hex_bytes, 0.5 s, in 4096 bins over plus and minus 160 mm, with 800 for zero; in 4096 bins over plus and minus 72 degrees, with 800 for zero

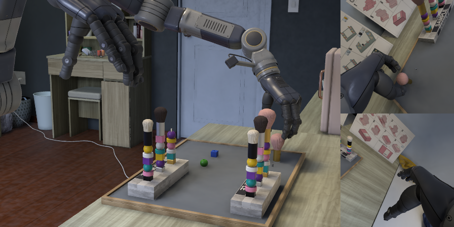R -102 100 704, 0 100 0, 92 0 -38, 96, tips 15 -12 123, 21 106 124, 4 106 125, -13 107 122, -28 104 102. L 270 307 1177, 0 100 0, -56 0 83, 46, tips 15 -16 124, 23 -77 125, 7 -77 125, -10 -41 66, -21 -39 59. Base. Camera 1198, 0 22 98, 100 -1 0

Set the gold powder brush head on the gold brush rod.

8008008008008008000008008008008008008008008008008008008008008008007FC7FB8B4800800800862800800800800800800800800800800800800800800800800800800
